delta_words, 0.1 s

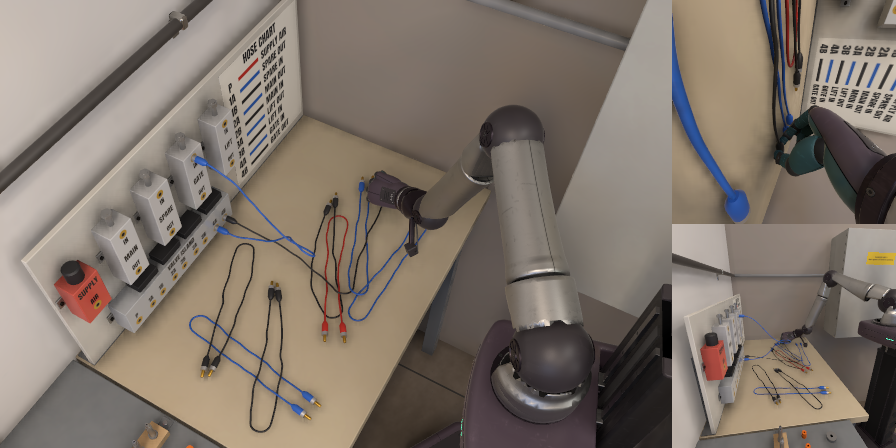R 118 1269 1041, 17 61 77, -98 0 21, 2, tips 15 35 123, 16 59 124, 6 44 63, -10 42 57, -22 41 52. Base. Camera 1280, 0 80 59, 100 0 0

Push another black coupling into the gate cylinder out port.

R down 2 near 1 tipaway 0 close 2t501509497i502492497m500500500r499501499l500500500 B500500500
